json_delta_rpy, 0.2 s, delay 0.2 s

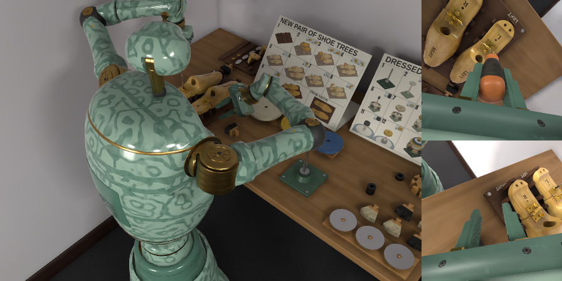R 376 116 961, -51 60 -62, 31 80 51, 33. L 384 358 1078, 0 1 -100, -59 81 0, 29. Base. Camera -345 -805 1982, 41 57 -71, 77 -63 -6

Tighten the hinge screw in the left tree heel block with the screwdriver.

{"left": {"position": {"x": -0.4, "y": 0.0, "z": 0.0}, "rotation": {"roll": 0.0, "pitch": -0.1, "yaw": -11.9}, "grip": 0.17}}
